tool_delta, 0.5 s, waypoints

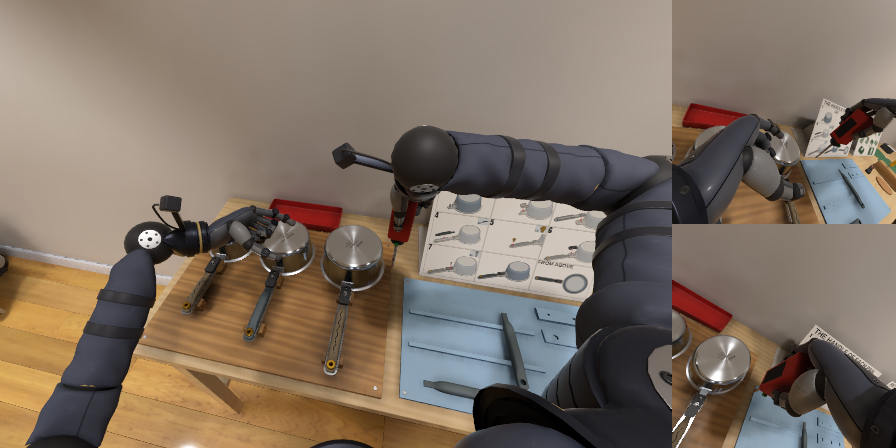R 122 373 379, 1 100 0, 33 0 94, 36, tips 14 27 124, 21 78 125, 4 78 125, -13 75 121, -27 87 110. L -107 420 370, 91 38 -19, -20 0 -98, 52, tips 15 -1 124, 16 -92 125, 6 -44 74, -10 -40 66, -22 -39 60. Base. Head -23 46. Camera 1435, 0 72 70, 100 0 0

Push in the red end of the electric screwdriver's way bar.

R561434546501500485486t502534485i500479495m500489497r500496499l500501500 L500500581500500500500t500500500i500500500m500500498r500500500l500500498 B500500500 E500500
